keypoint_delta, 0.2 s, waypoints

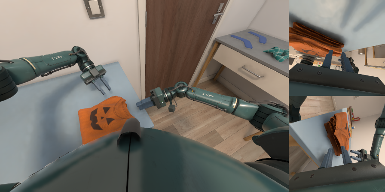R -20 432 279, -92 33 -22, -32 -95 -9, 27. L -199 408 361, 57 66 -49, 66 0 75, 27. Base. Head -6 52. Camera 485, 0 78 62, 100 0 0

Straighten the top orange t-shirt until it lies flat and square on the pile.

R493499510503505497500495496 L500500500 B500500500
